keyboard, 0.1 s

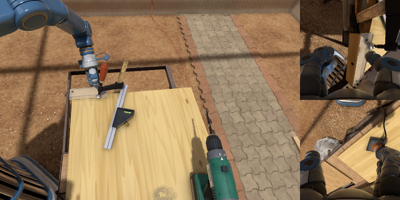R -253 395 -105, 0 100 0, 58 0 82, 115, tips 0 -72 116, 15 70 117, -15 70 117. L -186 687 578, 26 71 -66, 26 -71 -66, 58, tips 0 41 116, 15 -39 118, -15 -39 118. Camera 1528, 7 81 58, 100 -8 0

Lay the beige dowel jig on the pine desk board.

L> d1 f2 s3 k1 x1
